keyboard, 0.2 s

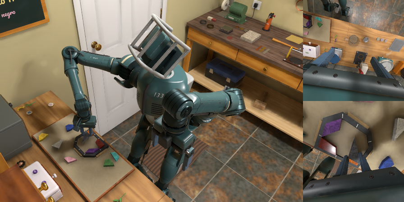R -306 1092 903, -1 100 -1, -100 -1 0, 31. L 82 645 463, 0 100 0, 72 0 -70, 110. Base. Camera 1161, 3 68 73, 100 -4 0

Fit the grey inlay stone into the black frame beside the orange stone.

R> f1 s1 x5
